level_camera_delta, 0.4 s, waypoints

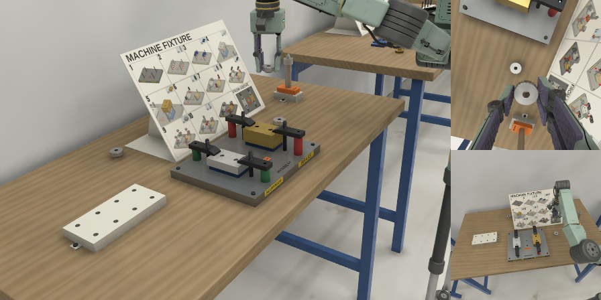R 96 402 1297, 0 100 0, -95 0 31, 34. Base. Camera 581, -3 45 89, 100 6 0

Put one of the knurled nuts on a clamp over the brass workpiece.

R510512398500442500496 B500500500
